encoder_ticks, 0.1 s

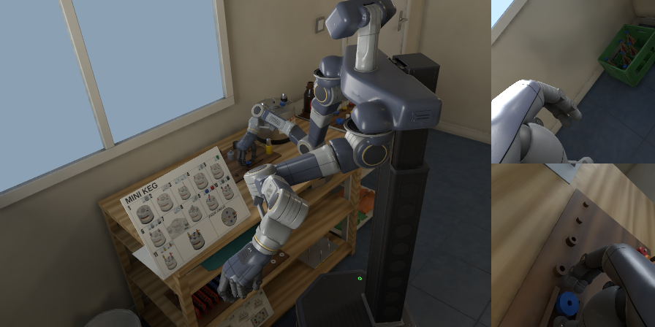R joints 59 25 -10 75 42 -97 -83, 404 -446 27, 0 0 -100, 78 63 0, 36, tips 16 22 124, 24 72 126, 6 73 125, -10 40 66, -22 39 59. L joints 3 73 69 97 -39 -99 -64, 445 502 258, 0 0 -100, -95 -33 0, 45, tips 15 -17 124, 24 -76 126, 7 -77 125, -10 -40 66, -21 -39 60. Torso joints 601. Base. Camera 406 1125 979, 1 -85 -52, -100 4 -8
2721,2337,1939,2905,2520,939,1106,36,16,22,124,24,72,126,6,73,125,-10,40,66,-22,39,59,2080,2881,2831,3149,1609,924,1315,45,15,-17,124,24,-76,126,7,-77,125,-10,-40,66,-21,-39,60,601,0,0,2048

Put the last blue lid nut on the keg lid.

2722,2337,1939,2901,2520,943,1103,36,15,21,124,24,73,126,6,73,125,-10,40,66,-21,39,58,2080,2881,2831,3149,1609,924,1315,44,15,-17,124,24,-76,126,7,-77,125,-10,-41,65,-21,-40,60,601,0,0,2048
